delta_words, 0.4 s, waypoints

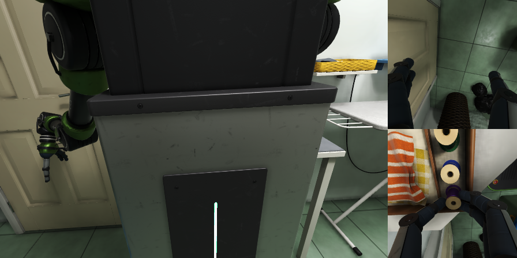R 19 371 891, -4 100 3, 5 3 -100, 20, tips 0 -19 146, 12 19 146, -12 18 147. L -695 498 753, -11 99 11, 10 12 -99, 126, tips 0 75 145, 12 -74 147, -12 -74 147. Base. Camera 1200, -1 39 92, 100 4 0

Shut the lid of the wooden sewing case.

R right 0 open 8t500495500i500503500m500504500 L right 0 B500500500
